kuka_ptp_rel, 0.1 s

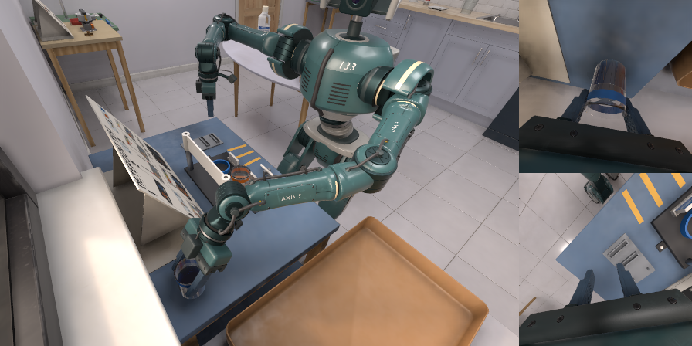R joints 113 80 -112 128 -87 88 -98, 337 -326 111, 0 0 -100, 58 81 0, 40. L joints 80 17 -84 47 64 -54 30, 737 157 59, 57 -6 -82, 9 100 0, 59. Torso joints 382. Base. Camera 818 429 599, -53 -52 -67, -74 67 7

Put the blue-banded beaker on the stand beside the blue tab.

R: PTP_REL {A1 0.02, A2 0.07, A3 0.01, A4 0.07, A5 -0.02, A6 0.02, A7 0.01}
L: PTP_REL {A1 0.81, A2 0.39, A3 0.35, A4 0.89, A5 0.08, A6 -1.12, A7 0.12}
L: GRIP(49.2)
